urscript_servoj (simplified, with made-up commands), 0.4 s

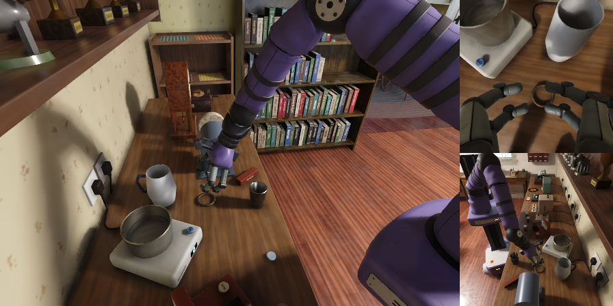R joints -27 53 -10 95 69 36 -27, 574 300 85, 8 49 -87, 99 -17 0, 31, tips 18 -27 131, 18 20 131, -18 20 131, -18 -20 131. Torso joints 538. Camera 55 498 575, 72 -40 -56, -49 -87 -1
servoj([-0.4727, 0.9330, -0.1811, 1.6595, 1.2012, 0.6267, -0.4797])
rq_move(192)
set_thumb([0.018, -0.027, 0.131])
set_index([0.018, 0.020, 0.131])
set_middle([-0.018, 0.020, 0.131])
set_ring([-0.018, -0.020, 0.131])
set_torso([0.538])

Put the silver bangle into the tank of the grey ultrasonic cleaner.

servoj([-0.6363, 0.9800, -0.3375, 1.5943, 1.0123, 0.6480, -0.2066])
rq_move(213)
set_thumb([0.018, -0.019, 0.131])
set_index([0.018, 0.018, 0.131])
set_middle([-0.018, 0.018, 0.131])
set_ring([-0.018, -0.017, 0.131])
